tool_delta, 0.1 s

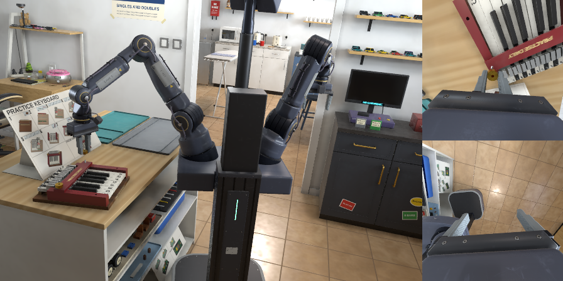R 549 436 1720, 0 100 0, 100 0 5, 110. L -461 580 1322, 1 100 0, -58 1 -81, 23. Base. Camera 1544, 3 35 93, 100 -8 0

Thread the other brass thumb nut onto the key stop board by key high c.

L500500502500500500477 B500500500
